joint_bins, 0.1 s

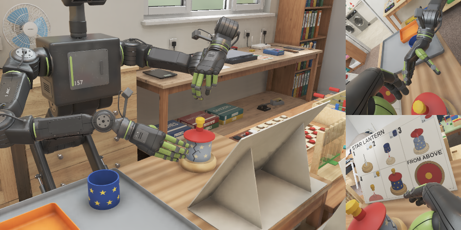R joints 63 31 -71 97 -132 29 -86, 559 59 915, -1 89 -45, 100 1 0, 96, tips 15 -12 123, 21 106 124, 4 106 125, -13 107 122, -28 104 102. L joints 82 34 -43 73 92 -98 -33, 549 181 1045, 0 0 -100, -32 95 0, 42, tips 15 -18 124, 24 -75 125, 6 -75 125, -10 -40 66, -21 -39 60. Torso joints 332. Base. Camera 1316 -549 1373, -73 58 -36, 61 79 3

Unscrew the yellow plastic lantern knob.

127 128 127 127 129 125 127 255 128 128 128 128 128 128 128 128 128 128 128 128 128 128 128 128 123 126 118 130 126 115 111 128 128 128 128 128 128 128 128 128 128 128 128 128 128 128 128 128 128 128
